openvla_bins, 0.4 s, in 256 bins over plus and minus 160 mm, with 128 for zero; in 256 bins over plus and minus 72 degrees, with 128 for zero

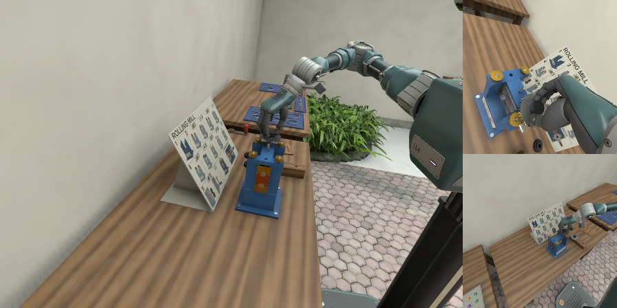R 135 -75 867, -8 87 49, -92 12 -36, 25, tips 15 26 125, 25 66 126, 7 67 126, -10 40 66, -21 39 60. Base. Camera 1362, 8 -87 -49

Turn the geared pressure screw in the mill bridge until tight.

128 128 127 124 177 156 16 132 158 113 126 112 122 127 113 120 128 128 125 128 128 126 128 128 128
